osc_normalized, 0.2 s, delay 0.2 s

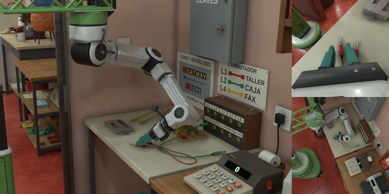R 540 -41 27, -51 60 -62, 77 64 0, 33. Base. Camera -307 -1335 664, 54 80 -27, 83 -56 0

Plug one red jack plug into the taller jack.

[0.000, 0.002, 0.002, 0.000, 0.000, 0.000, 1.00, 0.000, 0.000, 0.000]
